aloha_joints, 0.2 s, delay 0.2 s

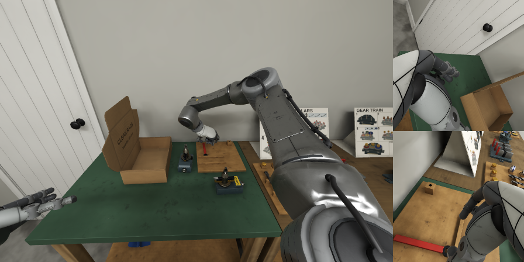R joints 100 64 -120 72 -93 84 -19, 666 -503 115, 33 -18 -93, -62 -79 -7, 32, tips 14 17 125, 17 84 126, 7 47 80, -11 44 71. L joints 35 42 -8 142 -137 90 -48, 519 90 258, 43 -86 -29, -77 -51 37, 104, tips 9 10 133, 25 -112 135, 6 -113 135, -11 -113 131. Torso joints 707. Base. Camera 130 -53 572, 72 -50 -49, -57 -82 0
[0.619, 0.741, -0.148, 2.486, -2.395, 1.572, -0.832, 1.00, 0.009, 0.010, 0.133, 0.025, -0.112, 0.135, 0.006, -0.113, 0.135, -0.011, -0.113, 0.131, 1.739, 1.111, -2.096, 1.258, -1.628, 1.471, -0.339, 0.31, 0.014, 0.017, 0.125, 0.017, 0.084, 0.126, 0.007, 0.047, 0.080, -0.011, 0.044, 0.071, 0.707, 0.000, 0.000, 0.000]

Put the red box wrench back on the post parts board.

[0.619, 0.741, -0.149, 2.484, -2.396, 1.572, -0.832, 1.00, 0.009, 0.010, 0.133, 0.025, -0.112, 0.135, 0.006, -0.113, 0.135, -0.011, -0.113, 0.131, 1.794, 1.168, -2.081, 1.319, -1.608, 1.515, -0.359, 0.33, 0.014, 0.016, 0.125, 0.016, 0.085, 0.127, 0.007, 0.047, 0.080, -0.011, 0.044, 0.072, 0.707, 0.000, 0.000, 0.000]
